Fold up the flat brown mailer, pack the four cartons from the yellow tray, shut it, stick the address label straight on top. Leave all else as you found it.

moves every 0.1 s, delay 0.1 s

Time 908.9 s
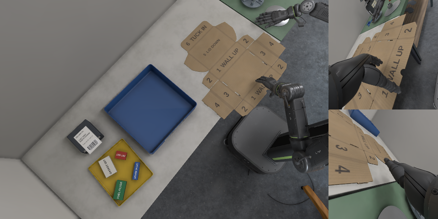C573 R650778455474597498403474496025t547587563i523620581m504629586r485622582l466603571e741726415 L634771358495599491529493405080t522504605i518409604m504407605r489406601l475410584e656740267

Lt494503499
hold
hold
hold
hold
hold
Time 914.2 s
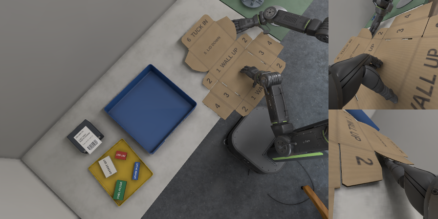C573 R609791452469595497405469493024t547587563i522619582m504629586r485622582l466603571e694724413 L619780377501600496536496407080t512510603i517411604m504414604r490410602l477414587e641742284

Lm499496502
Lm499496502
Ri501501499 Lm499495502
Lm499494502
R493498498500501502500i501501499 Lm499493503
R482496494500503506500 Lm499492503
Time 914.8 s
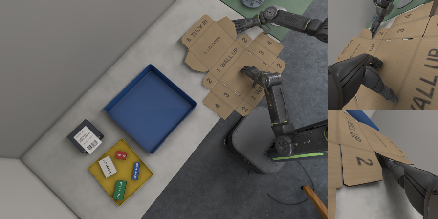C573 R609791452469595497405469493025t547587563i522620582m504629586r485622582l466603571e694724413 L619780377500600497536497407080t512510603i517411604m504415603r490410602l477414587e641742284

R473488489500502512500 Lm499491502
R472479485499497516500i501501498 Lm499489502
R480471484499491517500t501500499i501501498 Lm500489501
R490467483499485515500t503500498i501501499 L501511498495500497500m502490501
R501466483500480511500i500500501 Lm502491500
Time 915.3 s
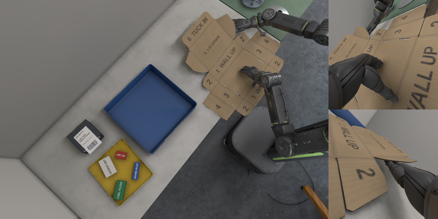C573 R601785448454589495411454492025t543587564i523621580m504629586r485622582l466603571e690724411 L618780377499600498537498407080t512510603i517411604m501411606r490410602l477414587e641742284

R507466483500477507500t505500497 Lm503491500
R513469482501476504500t505500497 Lm503492500
R519471479503477501500t505500497i500500499 Lm504492500
R528475475505477498500
R536479470507478495500t504499498 Lm504492500
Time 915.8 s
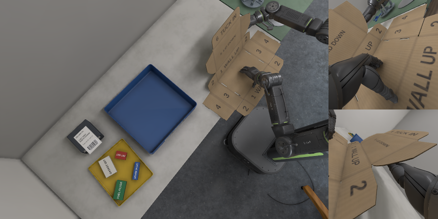C573 R604771439449584481424445466024t546588562i523621581m504629586r485622582l466603571e696725413 L618780377500600498537498407080t512510603i517411604m502410606r490410602l477413586e641742284

R543489465508481492500t504499499i500501499 Lm504492499
R549499462510486490500e556511500
R548508464511490491500t504498500 Lm505493499
R542512468511494493500i500501498 Lm505493500
R526508481508496494500t503498501
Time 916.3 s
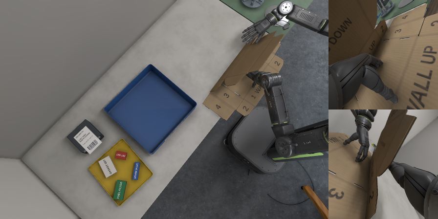C573 R622767425463591482430460441024t547588561i523621581m504629586r485622582l466603571e716730414 L618780377500600498537498407080t512510603i517411604m502409605r490410602l477413586e641742284

R505498499505498494500
R486490516503499492500t505498501i500501499 Lm506494501
R470484530502500491500i500502498
R464485541502501490500t504498501i500501498e450471529 Lm506495501
R465491549501502489500t504498501i500502498e445464529
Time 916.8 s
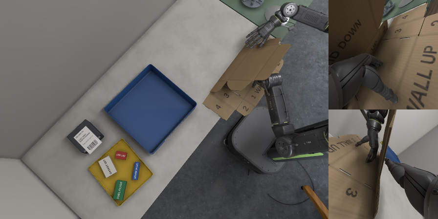C573 R625766425474596489428473436024t547587562i523620582m504629586r485622582l466603571e717728416 L618780377500600498538498407080t512510603i517411604m503409605r490410602l477413586e641742284

R474500555502503489500e449460527
R487507559502504490500i500501498e454463521
R505509558503506491500i500501498 Lm504499501
R522507552504508492500t499500500 Lm503501501
R537503544504510493500i500501499 Lm502504502
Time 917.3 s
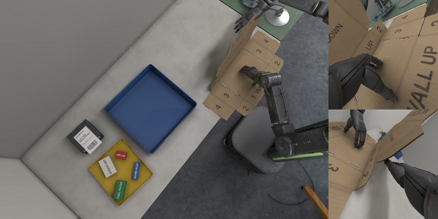C573 R616766447489599492422486439026t550586563i522620583m504629586r485622582l466603571e697713426 L618780377500600498537498407080t512510603i517411604m506403604r490410602l477413586e641742284

R547500538504510494500t498501500 Lm501506503
R549504529504511494500t498501500i500501498 Lm501507503
R546514520504512493500i500502498 Lm501509503
R534523508504511493500 Li501500500m500510503
R520529498504509493500i500501498 Lm500511504
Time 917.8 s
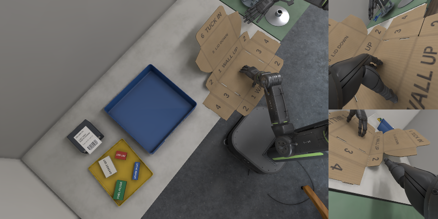C573 R634768462498600498413497451025t547587563i522620583m504629586r485622582l466603571e710713431 L618780377500600498537498407080t512510603i517411604m506403604r490410602l477413586e641742284

R509525492503506495500i500501498 Lm499512504
R502516493 Lm499513504
Ri500501499 Lm499515504
Ri500502498 Lm499516504
Ri500501498 Lm499517504
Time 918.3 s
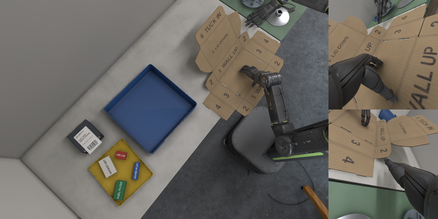C573 R640777461504600502409505459024t547587563i522620583m504629586r485622582l466603571e715716429 L618780378500600498537498407080t512510603i518411604m505404604r490410602l477413586e641742284

Ri500502498 Lm499518504
Lm499518504
Ri500501498 Lm499519504
Ri500501498 Lm499520504
R499500499 Lm499521504
Ri500501499 Lm499522504
Ri500502498 Lm499523503
Lm499523503
Ri501502498 Lm499524503
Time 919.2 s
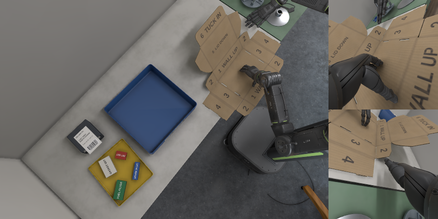C573 R639777461504600502409505459025t547587563i522621581m504629586r485622582l466603571e715716429 L619780378500600498536498407080t512510603i518411604m503406604r490410602l477413586e641742284

Lm499525503
Ri500501499
Lm500526503
Lm500527503
hold
Lm500528502
Lm499529502
hold
Lm499530502
Lm500530502
R497499497 Lm500530502
R487500491500499499500
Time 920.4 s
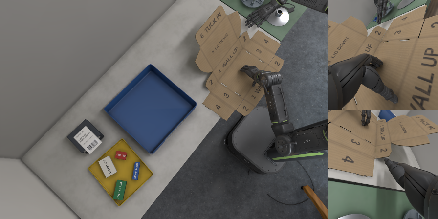C573 R639777461504600502409505459026t547587563i522622580m504629586r485622582l466603571e715716429 L618780378500600498536498407080t512510603i518411604m503411605r490410602l477413586e641742284

R475502483500497499500
R466502473500495500500 Lm500523501
R468501467500493501500 Lm500520501
R487495464500491501500 Lm500517502
R509490464499490502500i500499501e525504500 Lm500514502
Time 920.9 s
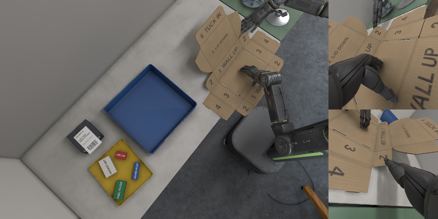C573 R629777453504600502412505453025t547587563i521622580m504629586r485622582l466603571e708717427 L618780378500600498536498407080t512510603i518411604m503420605r490410602l477413586e641742284

R521486461499490502500
R522486458498491502500 Lm501508502
R513487457498495502500i504500500 Lm501506503
R503490457498498502500i504500500 Lm501504503
R493494460498501502500 Lm501502503
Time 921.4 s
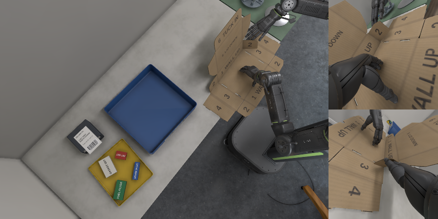C573 R635772437501600501417501444025t547587563i521620582m504629586r485622582l466603571e720719427 L618780378500600497536498407080t512510603i518411604m503421605r490410602l477413586e641742284

R490498466498502502500 Lm501500503
R501499477498504501500i499500500 Lm501497503
R519500485499507501500m501502498 Lm501496503
R539500489500511500500m501502498 Lm501494502
R551501485500515500500 L502510496m500492502
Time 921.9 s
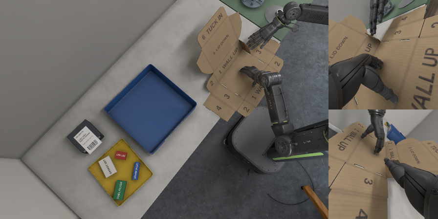C573 R637771425498600499414498449025t547587563i523620582m503629586r485622582l466603571e726721424 L618780378500600498537498407080t512510603i518411604m504419606r490410602l477413586e641742284

R553503474499518501500 L501503497496502498500m500491502
R548505463499520501500 L498496499496505498500m500490501
R543506455499520501500m500499501 L492496503497512498500m501489500
R541506451499520501500e551499466 L487497507499518498500m501490499
R539506447499520502500 L485498507501522499500m500499498
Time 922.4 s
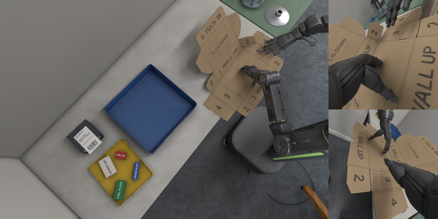C573 R658773412497600499403497475025t547587563i523620582m504629585r485622582l466603571e752718419 L617779378501600495529495404080t512510603i518411604m504408607r490410602l477413586e638742285

R536506445500521502500 L485499507503523499500m499503498
R530508442500520502500 L484499507504523500500
R524510441500519502500 L483500508504523500500
R519512440500517502500 L482500508503523500500
R516512439501517502500 L483501508503523500500
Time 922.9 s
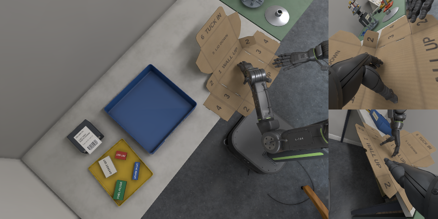C573 R671776389493600500400493504025t547587563i523620582m504629586r485622582l466603571e770722394 L610779382500600499495499400080t512510603i518411604m503410605r490410602l477413586e624738287

R515512438501517502500 L484501507503521500500
R514515440501516502500 L486503506503518500500
R509525449501513501500 L491510504502513500500
R504536460501509501500 L496515502
R498540475e484504471 L499513501
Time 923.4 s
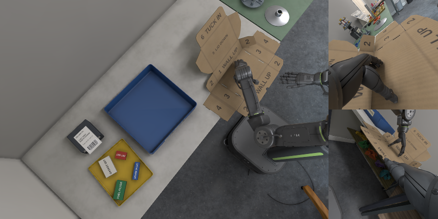C573 R676783365490600502404490526025t547587563i523620582m504629586r485622582l466603571e774720354 L605781385500600502469502405080t512510603i518411604m503410605r490410602l477413586e614733291

R496537487 L500510500500500500500m500500501
R496524497
R497512501
hold
Lm500498502
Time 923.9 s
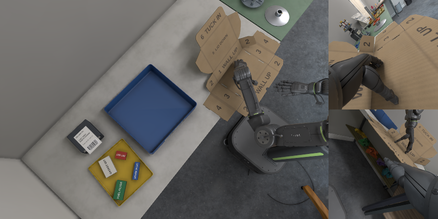C573 R675795360490599503405489529025t547587563i523620582m504629586r485622582l466603571e769722346 L604781385500600504468504405080t513512603i518411604m503411604r490410602l477413586e614733292

Lt499497501
hold
Lt499497501
R499500502 Lt499497501m500498501
R499501504
Lt499496501
Lm500497501
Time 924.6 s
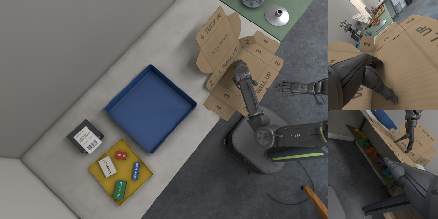C573 R675795360490599503405489529025t547587563i523620582m504629586r485622582l466603571e769722347 L604781385500600505468504405080t513512603i518411604m504411605r490410602l477413586e614733292

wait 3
Lt499495501
hold
Lm499497500
Lt499495502
R499500502
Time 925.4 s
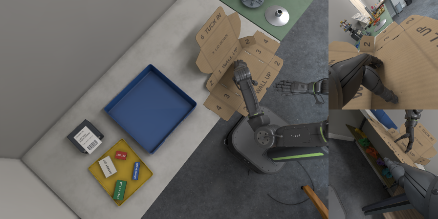C573 R675795360490599503405489529025t547587563i523620582m504629586r485622582l466603571e769722347 L604781385500600504468504405080t513511603i518411604m503411605r490410602l477413586e614733292

Lt499494501
hold
R497500503 Lt499494501
R490500508 Lm500497500
R481499515
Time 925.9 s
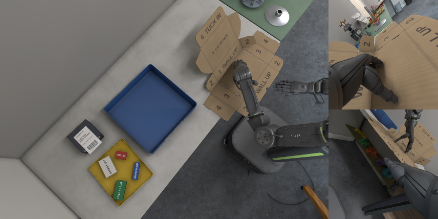C573 R675795361490599503405489529025t547587563i523620582m504629586r485622582l466603571e769723347 L604781385500600504468504405080t513511603i518411604m503410605r490410602l477413586e614733292

R477494519500499500500 Lt499494501
R477486519
R483475514
R488465511 Lt498495501m499498501
R487460511 Lt498496500
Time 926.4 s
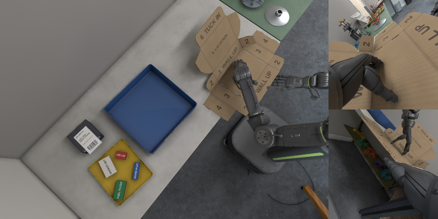C573 R667790367490599503404490528024t547587563i523620582m504628587r485620584l466603572e765728353 L604781385500600503468503405080t513510603i518411604m503409605r490410602l477413586e614733292

R482460514m499502498r500501498l501500500
R475467519m499502497 Lm501499501
R469475523m499503497r500503496
R465487526 Lm502500501
R463497527
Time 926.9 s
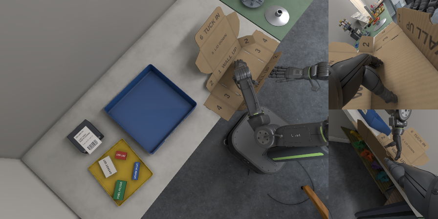C573 R659776373490600503404490528023t547587563i523620582m504625591r486618585l467603572e761732358 L604781385500600503468503405080t512510602i518411604m502408605r490410602l477413586e614733292

R465508525r499504496 Lt499496501m503501501
R471514521m499506492r499503497
R488507510500500500500r500501500 Lt499496501m503502501
R506496497m498505493r500499501
R523490484m498506492 Lm503502501
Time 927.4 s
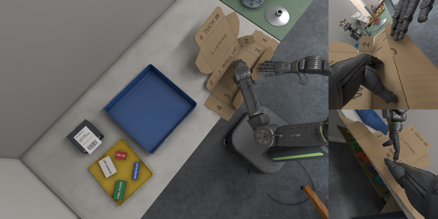C573 R648778381490599503404489527024t547587563i523620582m505627589r485623580l467603572e749738365 L604781385500600503469503405080t513511602i518411604m503409605r490410602l477413586e614733292

R535492477m498506492r500499501
R543498482499496498500m498505492
R547503492499492495500m499504493
R547504508498487493500m499503494 Lm503503501
R545502522498484492500m501501498
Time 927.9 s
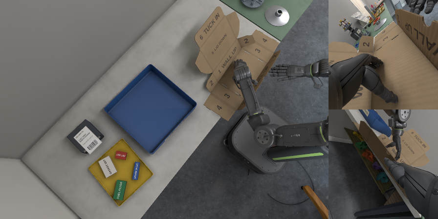C573 R664776374492600502403492522026t547587563i523620582m503631583r485622582l467603572e763731362 L604781385500600503469503405080t513510603i518411604m503409605r490410602l477413586e614733292

R539501536499482493500m501500500
R534500546499481495500m501500500 Lm503504501
R529500552499481496500
R526499553499483497500 Lm503504502
R521499547500486498500m500501499 Lt498495501
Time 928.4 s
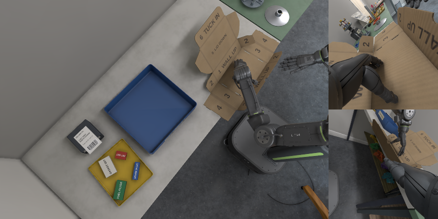C573 R680776390500600500400500495026t547587563i523620582m504630585r485622582l467603572e775717393 L604781385500600503469503405080t513511602i518411604m503409605r490410602l477413586e614733292

R516499537500489498500
R510500523500493499500 Lm503504502
hold
Lt497495501
Lm503505502
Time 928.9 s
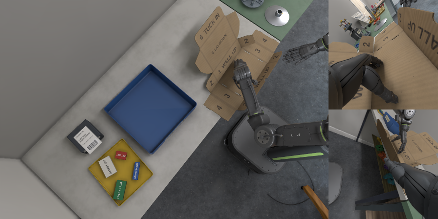C573 R686776403501600500402501483026t547587563i523620582m504631584r485622582l467603572e775701414 L604781385500600504469503405080t513511602i518411604m503410605r490410602l477413586e614733292

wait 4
R500500499 Lt497494501
Lm504505501
hold
hold
hold
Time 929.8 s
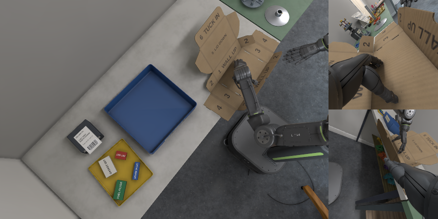C573 R686776402501600500402501483026t547587563i523620582m504631584r485622582l467603572e775701414 L604781386500600503469503405080t513511602i518411604m503410605r490410602l477413586e614733292

Lt496494501
Lt496495501
Lm503506502
hold
Lt496494501
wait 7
Lm503507502
Lt496494501
hold
R497500501500500499500
R489498508501499498500
R479496515501499496500
R469492519501499495500
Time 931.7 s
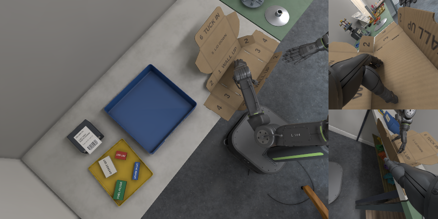C573 R684775404503600500402503482026t547587563i523620582m504631584r485622582l467603572e774701414 L604781386500600504469503405080t513511602i518411604m503410605r490410602l477413586e614733292

R463489517501499494500
R459487510501499495500 Lm503507502
R457487502501500496500m500499501
R459490491500500500500m500501499
R462494483499499503500m500502497
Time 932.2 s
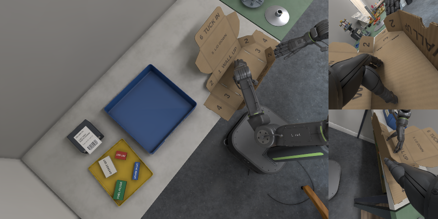C573 R669771408510599502402510482024t547587563i523620582m503627588r485622582l467603572e762713417 L604781386500600504469504405080t512511602i518411604m505410605r490410602l477413586e614733292

R469499477499498504500m500501498 Lm501507502
R477502478499498504500i503503497
R493503495500501503500i504502498m500499500 Lm500506502
R507503518500504503500i503502498m500499500
R516504542500505502500i503502497m500499500
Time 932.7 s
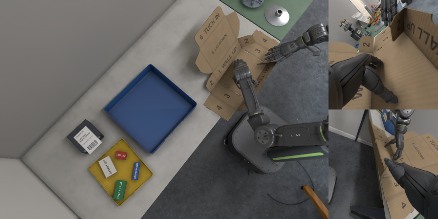C573 R660771403505600501402505481023t547587563i522620583m504626590r485622582l467603572e753722413 L604781386500600504468504405080t512511602i518411604m505410605r490410602l477413586e614733292

R516505558500504501500i502499500m500504495
R509505567500500500500i500500499m500505494 Lm500506502
R500505570500496499500i499500500
R491505569500493498500i499500500 Lm499506502
R482506567501490498500
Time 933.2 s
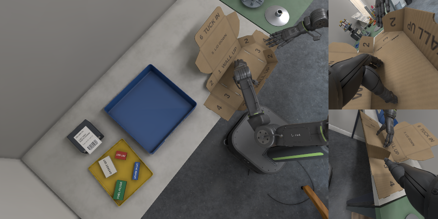C573 R664773427505600500402504482022t547587563i523618585m504626589r485622582l467603572e756712421 L604781385500600504468504405080t512511602i518411604m504410605r490410602l477413586e614733292

R472508562501488497500i499500500
R463511556502486497500i500503496m500499500 Lt498495500
R461515546502487497500m500503497
R465519535502489497500 Lt499495501
R477524520501493498500
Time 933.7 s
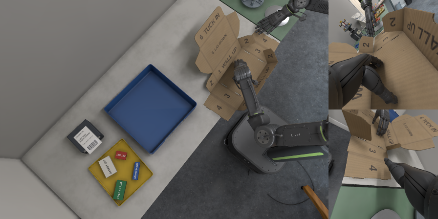C573 R652777452508600502407508465022t547587563i522618585m504626589r485622582l467603572e735716428 L604781385500600504468504405080t512511602i518411604m504410605r490410602l477413586e614733292

R490524508m500500499
R502518498m500500499 L500510498498502500500m498506502
R509510493m500500499 L501510498498503500500
R513504490501501499500m500502498 L500510498498505500500m498505502
R514503489i501502497m503501498 L500510498498505500500
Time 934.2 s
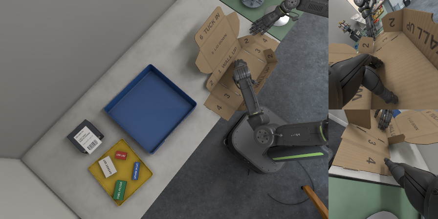C573 R649784454508600503408509461024t547587563i522619584m501628587r485622582l467603572e725718427 L604781386500600504466504406080t513512602i518411604m503411605r490410602l477413586e614732292

R515502489i501502497 L500510498498506500500
R515502488500501499500i502502497m504500499 L500510498498505500500
R516502488i502502496m505500500 L500510498498506500500t495495500
R516502487i502502496m505499500 L501510498498506500500t494495500m501504502
R516502488500500499500i501502496m506499501 L501510498498506500500t493495500
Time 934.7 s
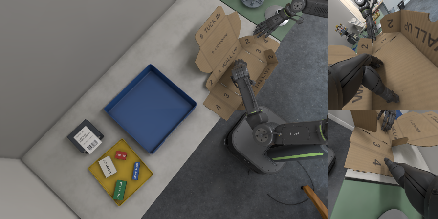C573 R655784450508600503407509464026t547587563i522620583m499631583r485622582l467603572e733718426 L604781386500600504459504409080t516511602i518411604m502411605r490410602l477413586e613732293

R514501488500501499500i500500499m506499501 L501510498498505500500t492495501m502504502
R509496490500504499500i499499500m507498501 L501510498498504500500t491495501
R505489490500509500500m507498500
R505484486499514501500i500499500m506499499 Lt491495500m504503502
R510483480499517503500i501503496m501501498 Lt491495500
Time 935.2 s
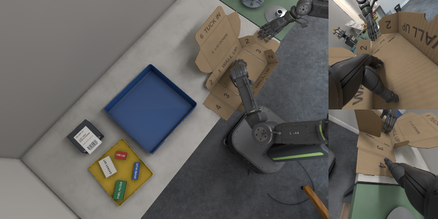C573 R659782446508600503405509470023t547587563i522617586m507629586r485622582l467603572e740717425 L604781386501600504455504411080t514510602i518411604m500412605r489410602l477413586e612731294

R522488470500519504500m497500501
R533496461500519504500 Lt491495500m505503501
R539500455500519504500i500503496m497499502
R541502452499518504500e551487471 Lm506503501
R541502452499518503500
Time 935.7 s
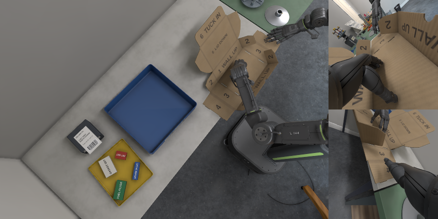C573 R670779432503600501400503498024t547587563i522618585m504629586r485622582l467603572e758711421 L604781385500600503455503411080t513510602i518411604m502411605r490410602l477413586e612731294

R541503452499518503500i500499500 Lm505503502
R541503453500518503500i500502497 Lt493495500m504503502
R541503455500518503500
R536503462501516502500 Lm502503502
R529503471501513501500 Lt494496500
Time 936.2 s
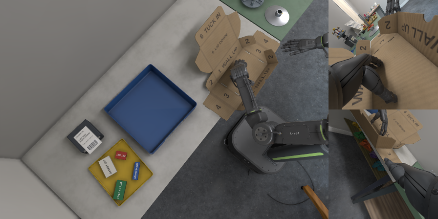C573 R688780412497600500403497524024t547587563i522618585m503629586r485622582l467603572e778709401 L604781385501600503454503411080t512510602i518411604m506410605r490410602l477413586e612731294

R517502483
Lm501504501
Lm500505501
Lt495496500
hold
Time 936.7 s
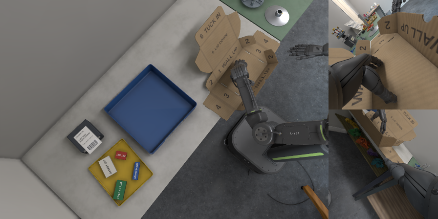C573 R694780406497600501405496532024t547587563i522618585m503629586r485622582l467603572e784708385 L605781385500600503454503411080t512510602i518411604m505409605r490410602l477413586e612731294

Lt496496500m499505502
hold
Lm499505502
R498501501 Lm499506502
Lt497496501m498506502
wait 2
Lt498496501
hold
Lt499496500
Lm498506502
hold
Lt500496501
hold
